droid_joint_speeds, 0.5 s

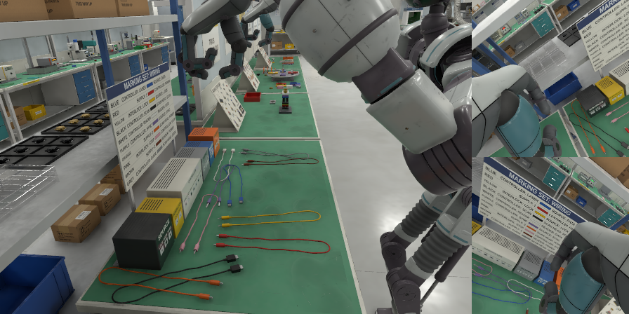R joints 114 37 -61 111 70 -106 65, 659 -76 553, 0 0 -100, 100 0 0, 10, tips 24 37 133, 26 80 135, 9 54 93. L joints 86 67 -22 96 72 -102 14, 652 556 556, 0 0 -100, -100 0 0, 10, tips 24 -37 133, 26 -79 136, 9 -54 93. Torso joints 511. Base. Camera 475 1188 675, 20 -89 -40, -98 -19 -5

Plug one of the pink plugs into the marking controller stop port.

[0.00, 0.01, 0.00, 0.00, 0.00, 0.00, 0.00, 0.92, 0.000, 0.000, 0.000, 0.000, 0.000, 0.000, 0.000, 0.000, 0.000, 0.01, 0.00, 0.00, 0.00, 0.00, -0.01, 0.01, 0.92, 0.000, 0.000, 0.000, 0.000, 0.000, 0.000, 0.000, 0.000, 0.000, 0.000, 0.078, 0.116, 0.088]
